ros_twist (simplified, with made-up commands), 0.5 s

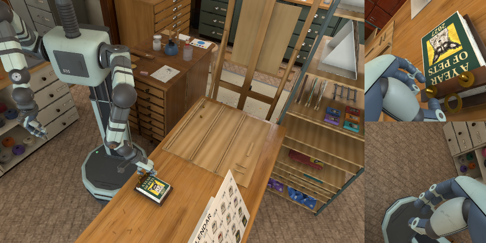R 405 -44 263, 0 51 -86, 1 -86 -51, 14, tips 12 25 105, 20 52 105, 6 52 105, -8 34 55. L 391 408 49, 1 -2 -100, 7 -100 2, 18, tips 14 -18 90, 14 -60 92, 6 -36 62, -8 -34 55. Base. Camera 986 643 1048, -70 -9 -71, -17 98 4

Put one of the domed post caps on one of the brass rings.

right_twist: {linear: {x: 0.000, y: 0.000, z: 0.000}, angular: {x: 0.00, y: 0.00, z: 0.00}}
right_gripper: {position: 0.015}
right_thumb: {thumb_x: 0.000, thumb_y: 0.000, thumb_z: 0.000}
right_index: {index_x: 0.000, index_y: 0.000, index_z: 0.000}
right_middle: {middle_x: 0.000, middle_y: 0.000, middle_z: 0.000}
right_ring: {ring_x: 0.000, ring_y: 0.000, ring_z: 0.000}
left_twist: {linear: {x: -0.002, y: 0.001, z: 0.081}, angular: {x: 0.00, y: 0.00, z: 0.00}}
left_gripper: {position: 0.018}
left_thumb: {thumb_x: 0.000, thumb_y: 0.000, thumb_z: 0.000}
left_index: {index_x: 0.000, index_y: 0.000, index_z: 0.000}
left_middle: {middle_x: 0.000, middle_y: 0.000, middle_z: 0.000}
left_ring: {ring_x: 0.000, ring_y: 0.000, ring_z: 0.000}
cmd_vel: {linear: {x: 0.000, y: 0.000}, angular: {z: 0.000}}
